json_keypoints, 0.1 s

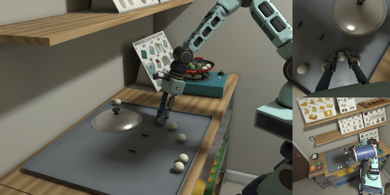R 402 382 35, 9 33 -94, 96 -26 0, 33. Base. Camera -445 1084 595, 74 -55 -39, -60 -80 -2
{"arm": {"points": [391.3, 342.5, 148.0, 376.5, 388.8, 35.2, 427.2, 375.0, 35.1]}, "base": [0.0, 0.0, 0.000]}

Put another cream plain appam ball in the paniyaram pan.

{"arm": {"points": [391.4, 342.1, 153.2, 376.8, 388.3, 40.3, 427.3, 374.5, 40.3]}}
